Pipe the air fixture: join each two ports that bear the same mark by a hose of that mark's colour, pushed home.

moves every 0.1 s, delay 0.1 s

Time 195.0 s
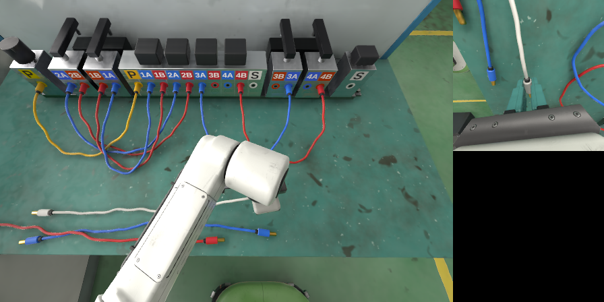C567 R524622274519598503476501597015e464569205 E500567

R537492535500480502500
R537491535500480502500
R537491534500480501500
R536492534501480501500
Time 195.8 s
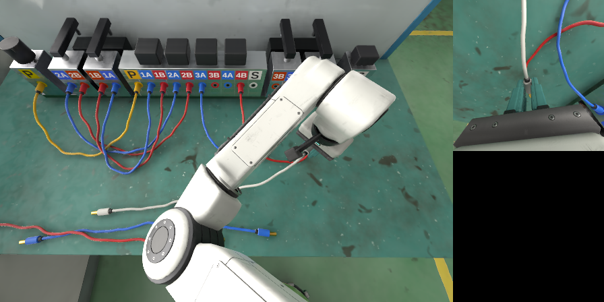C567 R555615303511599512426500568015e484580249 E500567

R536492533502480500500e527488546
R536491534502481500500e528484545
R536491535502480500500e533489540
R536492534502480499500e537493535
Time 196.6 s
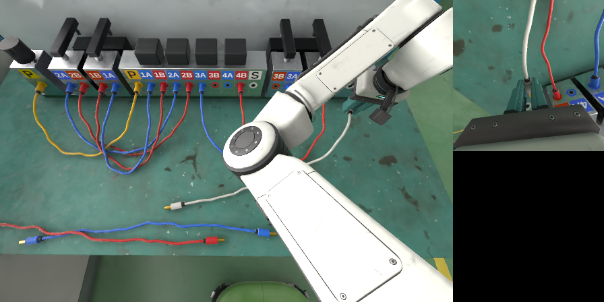C567 R586609332502598521401499516015e514572280 E500567

R528511535503484498500
R517519528502490499500
R506521518
R499515509
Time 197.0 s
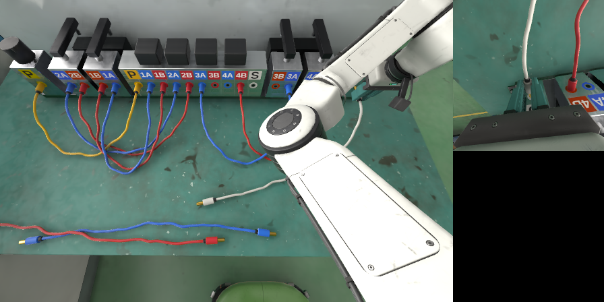C567 R594615343500597523400500501016e525571284 E500567

R499506503501500500500
hold
hold
hold
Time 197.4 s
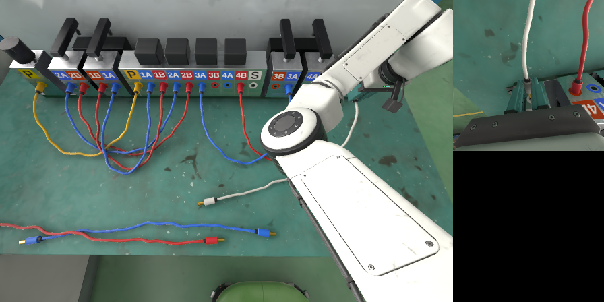C567 R594617344500597524400500501015e526572284 E500567

R499499502
R499499505
R499499508
R500499509e502494504
R500499509e502493504
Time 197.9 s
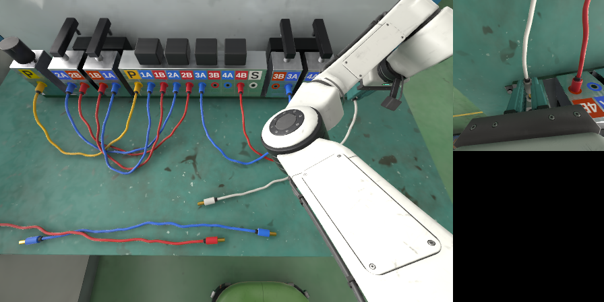C567 R594617346500597524400500501015e526570285 E500567

R499499510
R499499512502500500500
R499498515505500499500
R499497514506500500500
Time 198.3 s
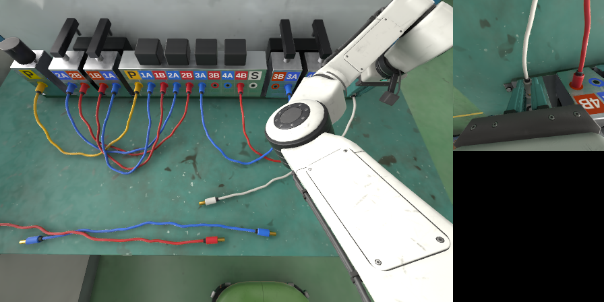C567 R594617349500597524400500501015e527569286 E500567

R499497517506499500500
R499496517506499500500
R499496515506500499500
hold
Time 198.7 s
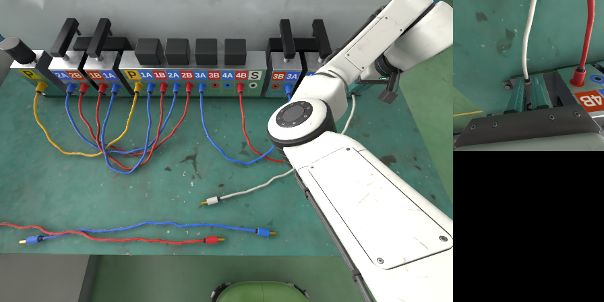C567 R594617351499597525400499501015e528569287 E500567

hold
R499498506502500499500
R499499500500500499512
R499499499500500500500
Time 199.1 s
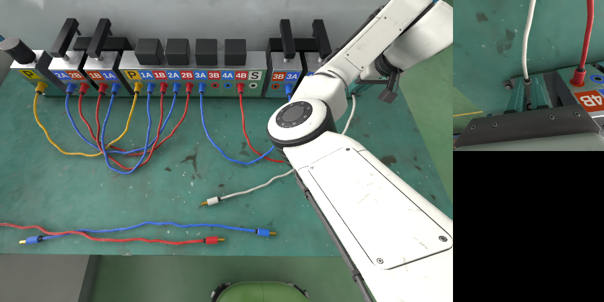C567 R594617350500597524400500501015e528569286 E500567

hold
hold
hold
hold
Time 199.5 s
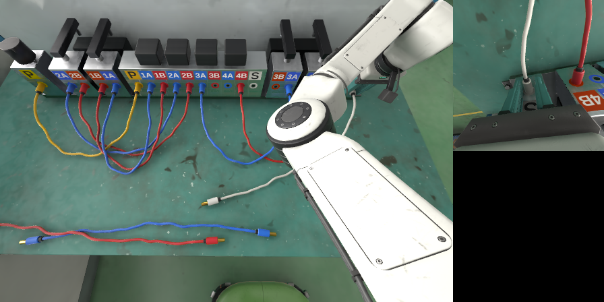C567 R594617350500597524400500501027e528569286 E500567

R500498499500500500503
R499487496500499500500
R495477491499497499500
R484479483499492498500
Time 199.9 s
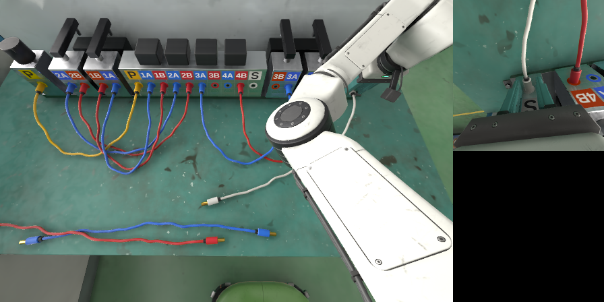C567 R593612348500597524400500499030e526568286 E500567

R471489475498486498500e473509488
R464498472497482498500e469514482
R462503472497481497500
R463505472497481497500e469514477
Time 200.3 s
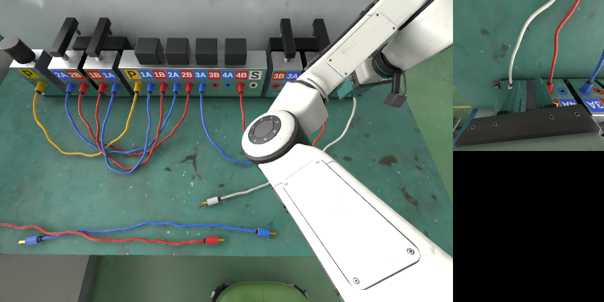C567 R579609338499598521403504476030e515573279 E500567

R462506472497481498500e464502480
R462506472497481498500e460491483
R462505472497481498500e458485483
R462505471497481499500e460487481
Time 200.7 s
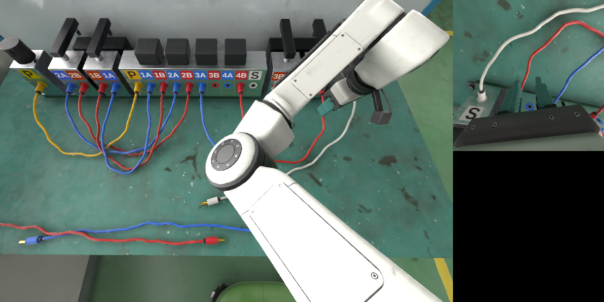C567 R564612326497598517413506450030e498572271 E500567

R462506471497481499500e463489478
R462506472497481499500e464488476
R462505472497481499500e467490473
R462505472498481499500e471496469
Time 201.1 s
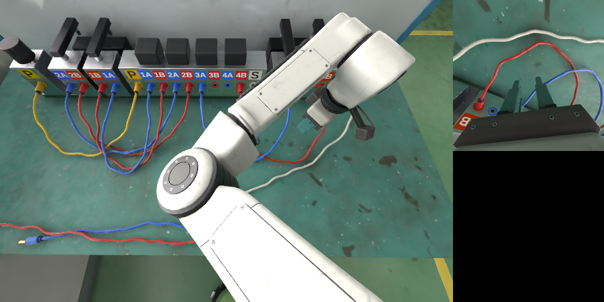C567 R548614314494599513430505429030e483567261 E500567

R463505472498481499500e471493468
R463505472498481499500e473494466
R462505472498481500500e478500463
R462505472498481500500e482505460
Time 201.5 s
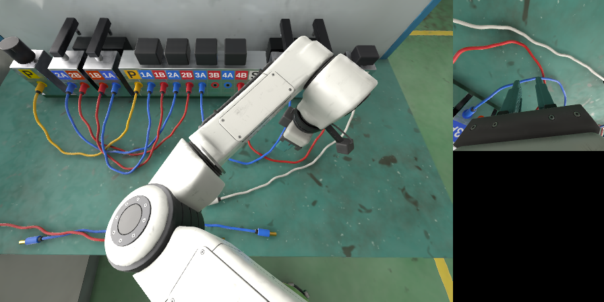C567 R532616302492599509453504412030e472566246 E500567

R463505472498481500500e481496461
R463505472498481500500e480488463
R462504472498481501500e483491461
R463504472499481501500e489499458
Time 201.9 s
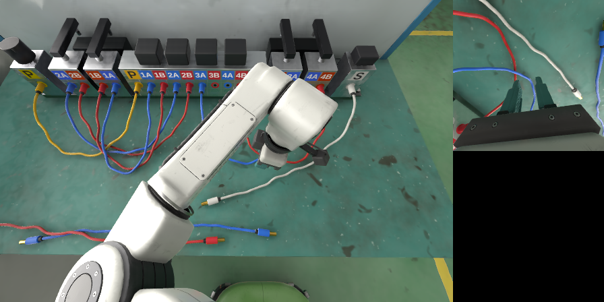C567 R516619291491599504479502402030e464564229 E500567

R463505472499481501500e492501456
R463505472499481501500
R463505473499481502500
R463505473499482502500
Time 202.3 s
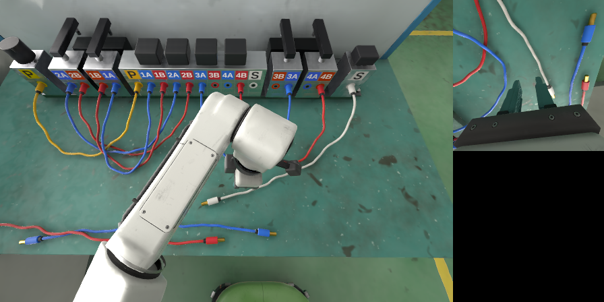C567 R500621279488599500507501400030e462565210 E500567

R465505474499482502500
R471507478499485501500e501498470
R480509485499490501500
R490506492500495501500
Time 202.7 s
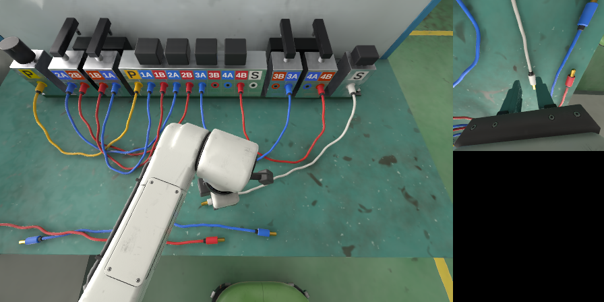C567 R487624270487599496529500404030e462564197 E500567

R497502498
hold
hold
R500500500
R501505499
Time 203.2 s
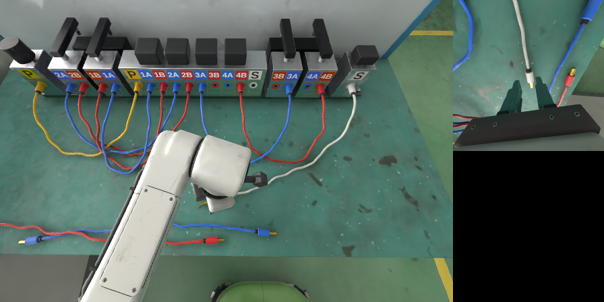C567 R487624269487599496529500404030e462564196 E500567

R501515497500501499500
R501521497
R501520498
R501514500
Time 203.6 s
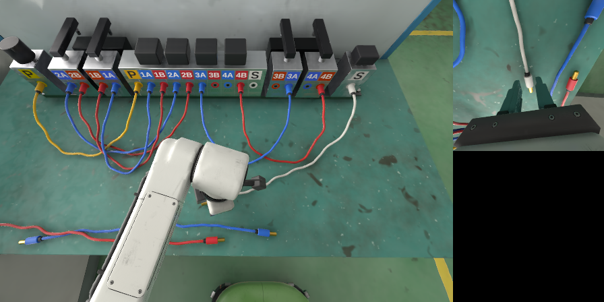C567 R487631269487599496528500404030e464568194 E500567

R500507500
hold
hold
R500499500500500500470
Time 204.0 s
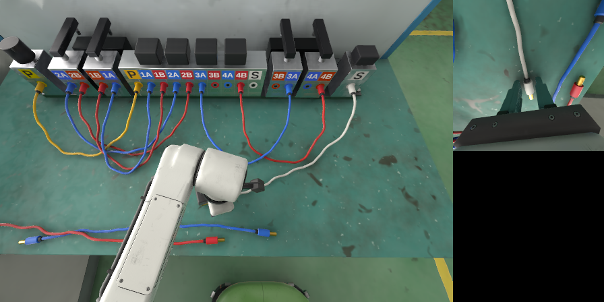C567 R487633269487599496528500404030e465569194 E500567

hold
hold
hold
hold
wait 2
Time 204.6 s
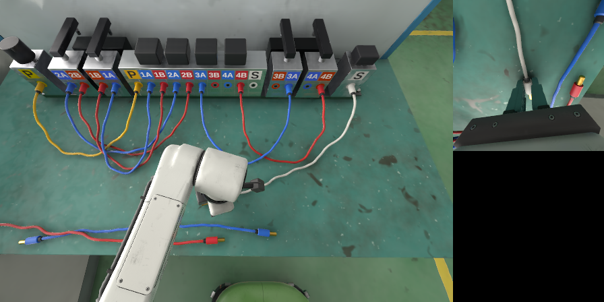C567 R487633269487599496528500404016e465569194 E500567

hold
R501493501500501500500
R502480503500503500500
R504474508500507500500e491485513
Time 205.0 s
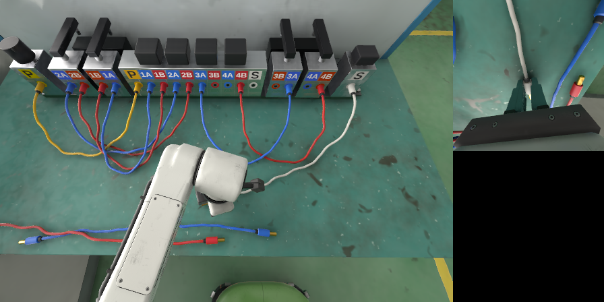C567 R488631269487599496527500404016e464567195 E500567

R508479517499513499500
R510486523499518498500
R511491526500519498500
R510493526500519498500
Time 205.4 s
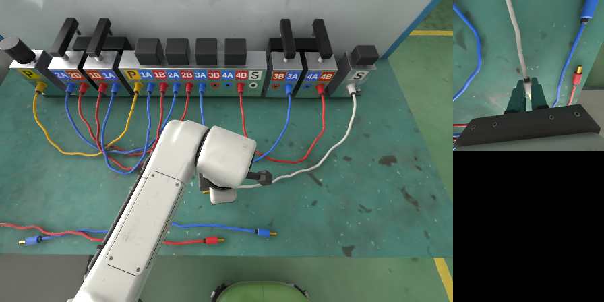C567 R491623276489599498508499400016e461562205 E500567

R511493526500519498500
R511493525500519499500
R511493525500519499500e498490527
R511493526500520499500e498489527
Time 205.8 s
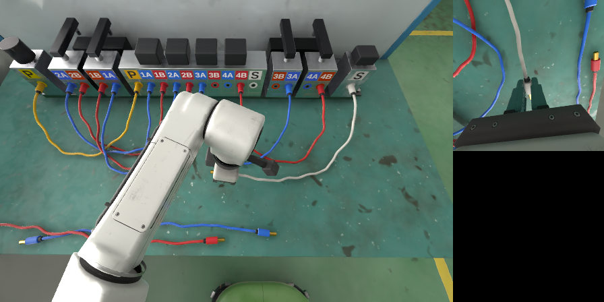C567 R496620289491600501476498403016e460559217 E500567

R511493526501520499500e500490526
R511493525501519499500e501492524
R510493525501519499500e502491524
R511493525500519499500
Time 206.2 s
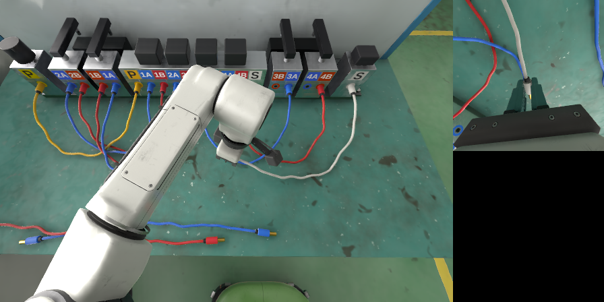C567 R500618298492600504453500412016e460555228 E500567

R511493526501519499500
R511493526501519500500
R510493525501519500500
R511493525501519500500
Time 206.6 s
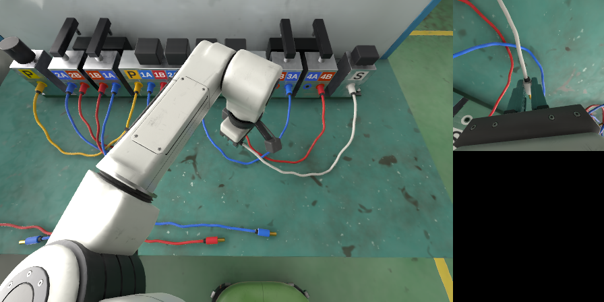C567 R504615309494600506430500429016e462552238 E500567

R511493525501519500500
R511493525501519500500e507490523
R511493526502519500500e507489522
R511493526502519500500
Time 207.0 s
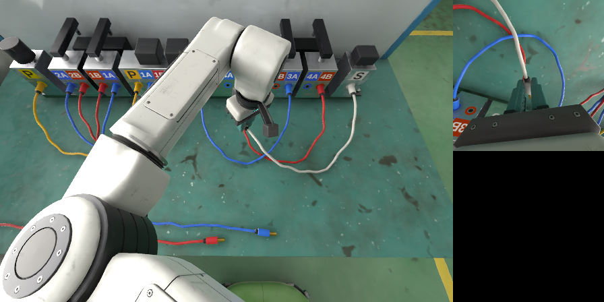C567 R509612320496600508413501451016e465548248 E500567

R511492525502519501500
R511493525502519501500
R511494525502519501500
R510499527502519501500
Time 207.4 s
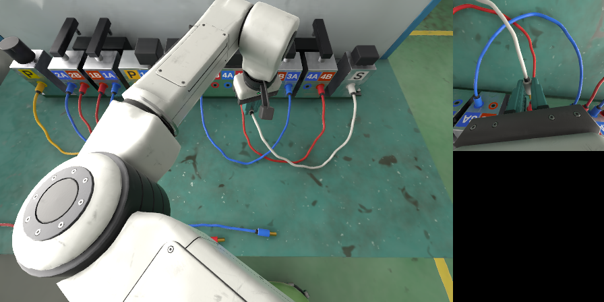C567 R514610331498599512403501477016e469546256 E500567

R510507530502518501500
R508516528501514501500
R505521520501508501500e514507515
R501518511e508505508
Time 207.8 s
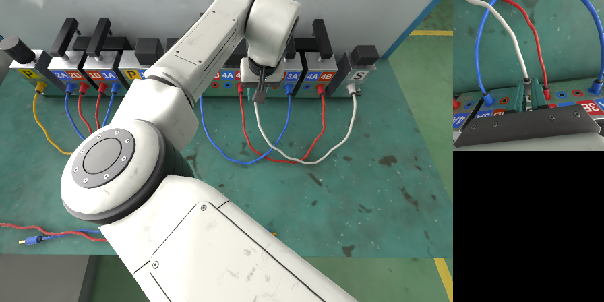C567 R517614342500599513400500500016e476548264 E500567

R500509504
hold
R500499500
hold
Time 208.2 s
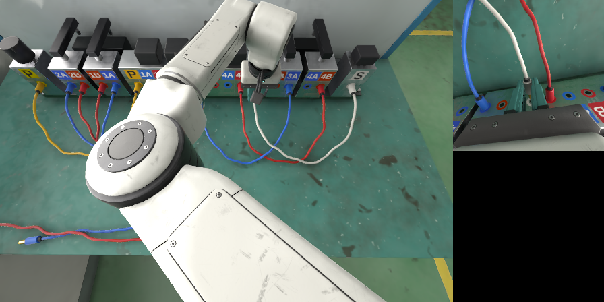C567 R517617344500599514400500501016e477548265 E500567

hold
R500499503
R500498506
R500499508
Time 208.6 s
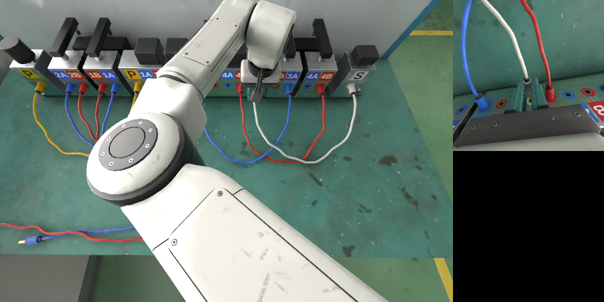C567 R517617345500599514400500501016e477548266 E500567

R500499509
R500499510
R499499510
R500498512502500500500
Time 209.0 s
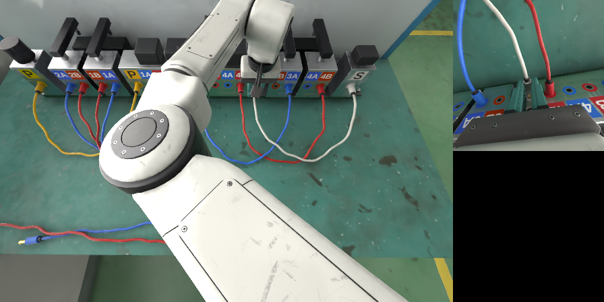C567 R518617349500599513400500501016e480548269 E500567

R499498514504500500500
R499497514506500500500
R499496516507499500500
R499496516
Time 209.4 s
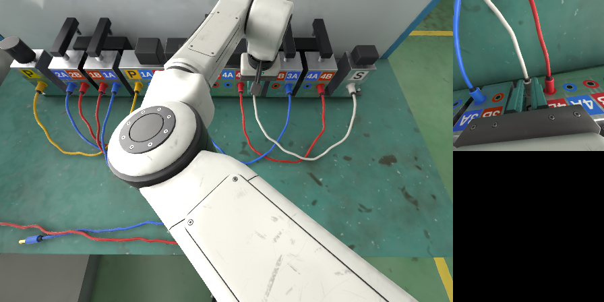C567 R518617351500599515400500501016e481548270 E500567

hold
hold
R499497506503500500500
R499498501500500500511
R499498500
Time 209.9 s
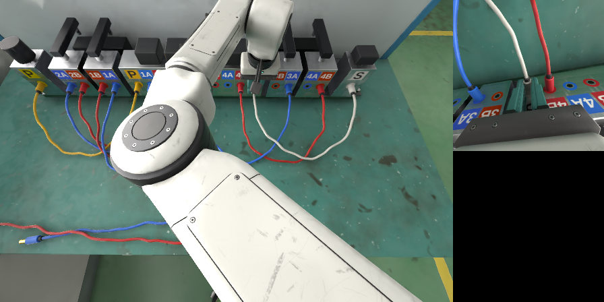C567 R518617351500599514400500501016e481548270 E500567

hold
hold
R500498499500500500504
R500487494e494491497
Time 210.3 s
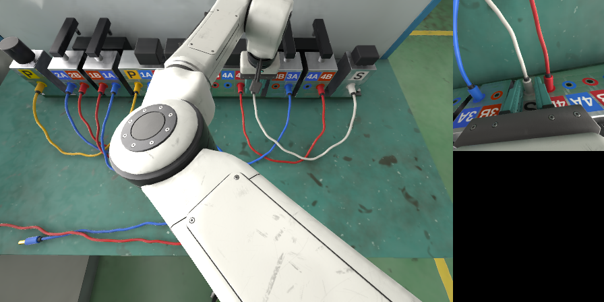C567 R517617351500599514400500501030e481548270 E500567

R498476488500502500500e488486492
R493480473500509500500e479489480
R490491460499515500500
R487500453498518501500
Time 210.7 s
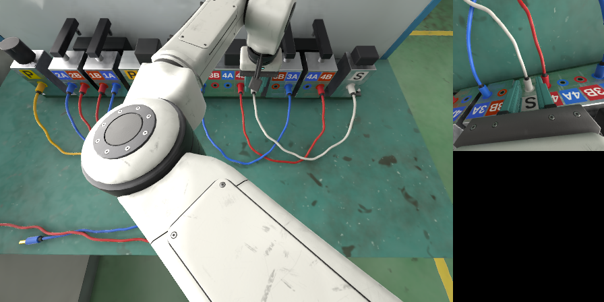C567 R515610343501599513400500509031e473545262 E500567

R487504452498520501500
R487507451498520500500e477503460
R486507451498520500500e478500458
R486506451499520500500e481499458
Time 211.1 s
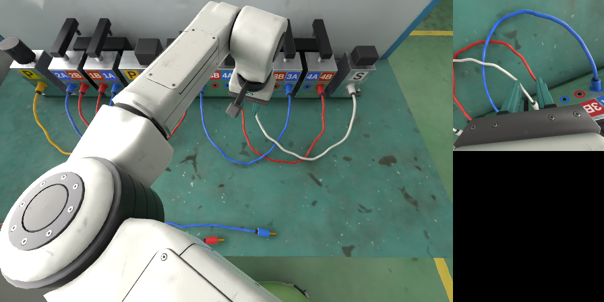C567 R510612323503599511407499537031e463545245 E500567

R486506452499520500500e483499457
R487507452499520500500e485498456
R487507452499520500500
R487506452499519499500
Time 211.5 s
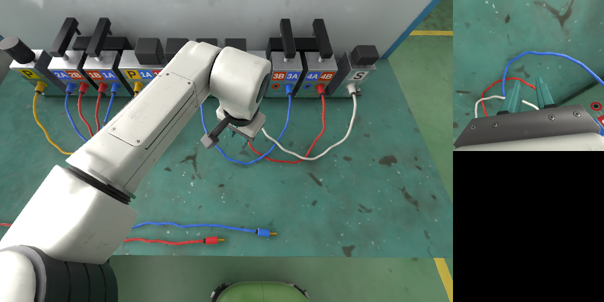C567 R504614303506599509422499562031e456545226 E500567

R486506452499519499500
R486506452499520500500
R486506452499520500500e496490453
R487506452500520499500e499488452
